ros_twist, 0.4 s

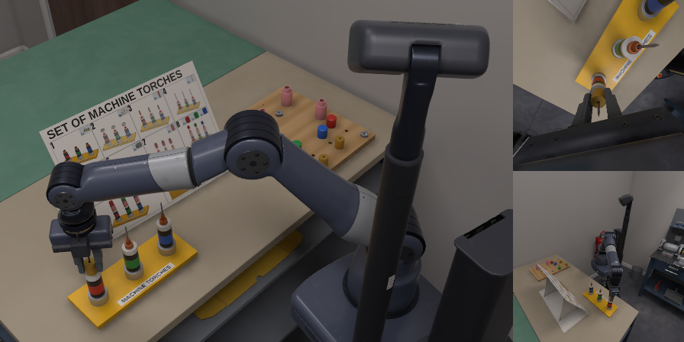R 367 521 128, 1 0 -100, -44 -90 0, 24. Base. Camera -514 693 1147, 62 -40 -67, -54 -84 0

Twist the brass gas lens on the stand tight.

twist: {linear: {x: 0.000, y: 0.000, z: 0.000}, angular: {x: 0.02, y: 0.02, z: -2.23}}
gripper: {position: 0.015}
cmd_vel: {linear: {x: 0.000, y: 0.000}, angular: {z: 0.000}}
